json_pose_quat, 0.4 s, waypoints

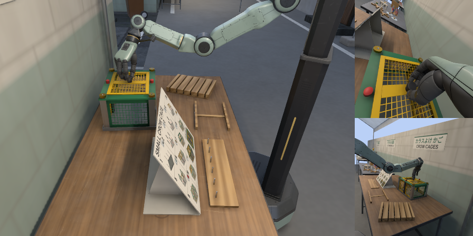R 664 413 211, -2 2 -100, 0 100 2, 21, tips 19 34 148, 32 75 150, 8 73 149, -13 52 67. Base. Camera -108 1321 737, 40 -74 -55, -87 -49 3
{"arm": {"position": [0.664, 0.413, 0.211], "rotation": [0.009, -0.002, -1.000, -0.009], "gripper": 0.021, "thumb": [0.019, 0.034, 0.148], "index": [0.032, 0.075, 0.150], "middle": [0.008, 0.073, 0.149], "ring": [-0.013, 0.052, 0.067]}, "base": [0.000, 0.000, 0.000]}

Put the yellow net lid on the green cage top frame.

{"arm": {"position": [0.663, 0.413, 0.212], "gripper": 0.023, "thumb": [0.019, 0.033, 0.148], "index": [0.032, 0.076, 0.150], "middle": [0.008, 0.074, 0.149]}}
